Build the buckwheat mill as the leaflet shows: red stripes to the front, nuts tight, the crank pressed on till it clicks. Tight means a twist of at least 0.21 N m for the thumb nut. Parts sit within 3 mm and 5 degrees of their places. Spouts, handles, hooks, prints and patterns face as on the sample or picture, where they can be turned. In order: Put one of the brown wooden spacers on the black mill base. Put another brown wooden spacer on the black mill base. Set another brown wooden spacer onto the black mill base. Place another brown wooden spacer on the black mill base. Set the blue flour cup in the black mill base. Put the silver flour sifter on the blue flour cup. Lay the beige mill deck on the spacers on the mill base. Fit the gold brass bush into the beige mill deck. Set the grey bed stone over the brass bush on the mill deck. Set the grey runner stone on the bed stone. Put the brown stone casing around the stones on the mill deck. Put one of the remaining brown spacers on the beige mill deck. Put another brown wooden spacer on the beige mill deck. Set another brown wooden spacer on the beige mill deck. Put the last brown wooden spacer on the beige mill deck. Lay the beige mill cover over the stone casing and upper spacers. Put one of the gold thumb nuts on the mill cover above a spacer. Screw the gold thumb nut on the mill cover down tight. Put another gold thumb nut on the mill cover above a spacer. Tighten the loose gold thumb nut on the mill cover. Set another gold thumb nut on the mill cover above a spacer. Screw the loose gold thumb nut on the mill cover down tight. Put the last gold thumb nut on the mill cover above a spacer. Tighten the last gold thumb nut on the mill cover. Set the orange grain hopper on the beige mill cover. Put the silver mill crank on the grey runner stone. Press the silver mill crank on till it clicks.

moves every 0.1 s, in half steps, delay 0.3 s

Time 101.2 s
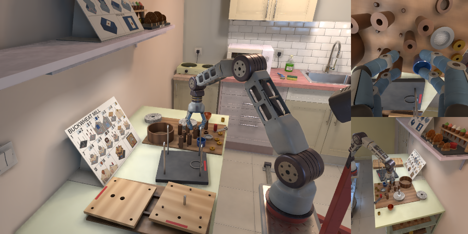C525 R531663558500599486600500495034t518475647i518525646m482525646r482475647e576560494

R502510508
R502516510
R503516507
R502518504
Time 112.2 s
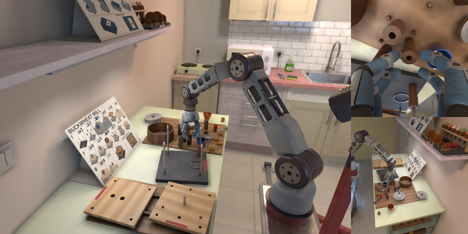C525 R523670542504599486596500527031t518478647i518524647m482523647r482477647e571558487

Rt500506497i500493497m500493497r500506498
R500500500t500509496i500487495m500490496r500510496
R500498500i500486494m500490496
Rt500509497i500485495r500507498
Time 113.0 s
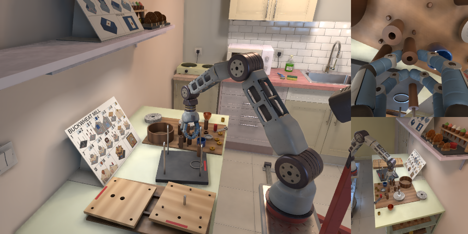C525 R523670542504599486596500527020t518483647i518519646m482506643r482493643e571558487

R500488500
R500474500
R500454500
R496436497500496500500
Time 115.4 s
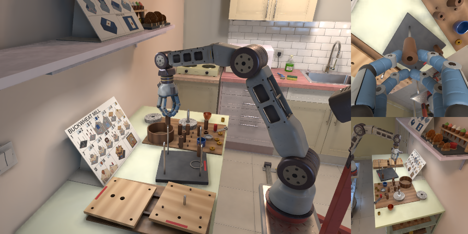C525 R495622512508599488584500555020t518483647i518519647m482506643r482493643e567547465

R500510500
R500508500
R500510500
R500508500
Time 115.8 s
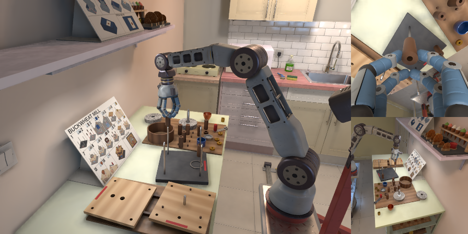C525 R495624512508599488584500555020t518483647i518519647m482506643r482493643e567547465

hold
hold
hold
R500530500497500499500
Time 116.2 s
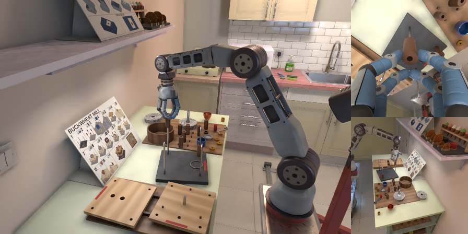C525 R495625512508599488584500555020t518483647i518519647m482506643r482493643e566548465

R501560502494500496500
R497578504484500490500
R497574504474500483500
R496572506469500481500
R496566506468500479500
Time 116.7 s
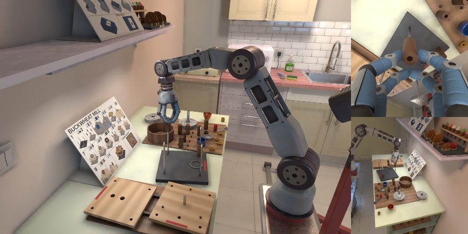C525 R495633512510598485584500555020t518483647i518519647m482506643r482493643e565549466

R496566506468500479500
R494572507470500479500
R498576505478500486500
R499578503488500493500
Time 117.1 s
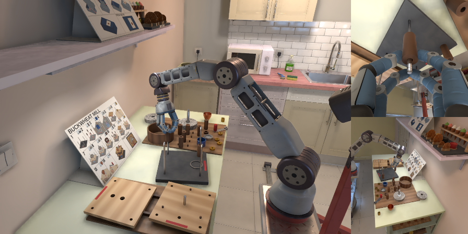C525 R494647512523591465584500555020t518483647i518519647m482506643r482493643e554562477

R500558500495500498500
R498538501
R500516500500500500500
hold
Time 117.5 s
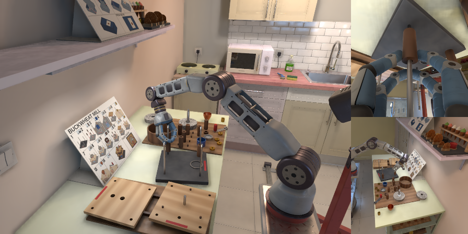C525 R494662513530583453584500555020t518483647i518519647m482506643r482493643e546577486

hold
hold
Rt500504499i500493498m500499500r500501500
R500502500t500501500i500499500m500499500r500501500
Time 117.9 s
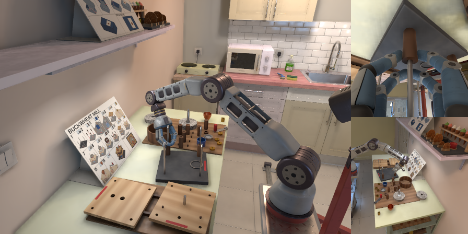C525 R494665513531583453584500555020t518483647i518519647m482506643r482493643e544580487

Rt500499500i500501500m500501500r500499500
hold
R500500500t500499500i500501500m500501500r500498500
R500498500t500499500i500501500m500502500
Rt500495499i500505499m500506500r500494500
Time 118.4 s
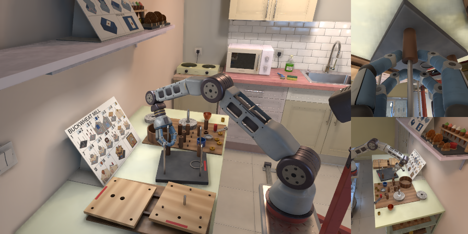C525 R494666513531583453584500555022t518482647i518520647m482507643r482492644e544580487

Rt500493500i500506500m500513502r500488502
Rt500495500m500513503r500488503
Rt500498500i500501500m500510502r500490502
R500496500i500499500m500506501
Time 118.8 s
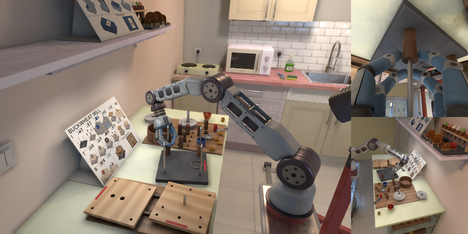C525 R494665513531583453584500555026t518480647i518522647m482509643r482490644e544580487

R500476500m500503501
R500448500
R500410500i500499500
R500384500m500501500r500499501
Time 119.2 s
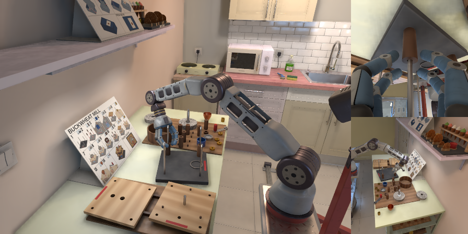C525 R494665513531583453584500555035t518475647i518526647m482522646r482477646e545580487

R500368500
R504368505502500499500r500499500
R524386528507506501500
R549416557512510503500i500501500
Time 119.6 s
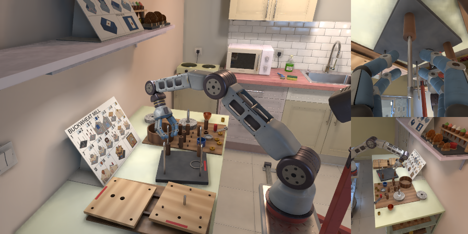C525 R494649513530583453584500555034t518475647i518525647m482524647r482476646e547574485

R569464582517514503500
R579506593520516504500
R585536597520520506500
R582552596523520507500
